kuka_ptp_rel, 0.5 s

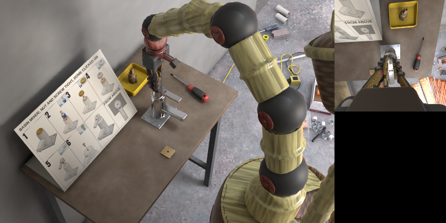R joints 38 17 29 88 0 46 -18, 495 -356 180, 0 0 -100, -34 -94 0, 14. Torso joints 267. Base. Camera 171 661 1493, 16 -56 -81, -96 -27 0

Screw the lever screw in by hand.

PTP_REL {A1 -0.44, A2 -0.81, A3 0.39, A4 0.76, A5 -0.21, A6 -0.41, A7 -61.47}
